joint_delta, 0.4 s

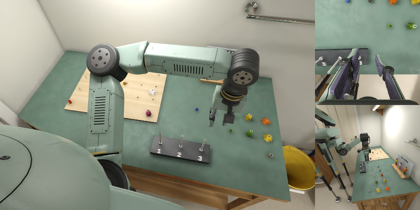R joints -21 111 73 112 64 97 85, 548 -268 165, 0 0 -100, 0 -100 0, 34. Torso joints 575. Base. Camera 178 -151 738, 56 15 -82, 22 -97 -2

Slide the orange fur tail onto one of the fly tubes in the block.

R584459593360582481585500 B500500500
